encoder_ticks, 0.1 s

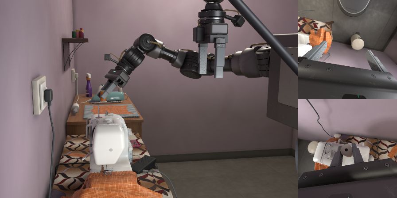R joints 73 64 -46 75 -72 -3 -107, 656 -518 1091, 64 27 -72, 38 -93 0, 26. L joints 153 -3 -118 105 -38 52 -152, 387 -20 1224, 0 0 -100, 0 100 0, 110. Torso joints 755. Camera 689 804 1293, -16 -97 -16, -99 17 0
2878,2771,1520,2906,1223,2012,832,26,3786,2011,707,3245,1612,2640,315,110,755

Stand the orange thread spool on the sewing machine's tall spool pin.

2891,2740,1508,2865,1233,1999,814,21,3786,2011,707,3245,1612,2641,316,110,755
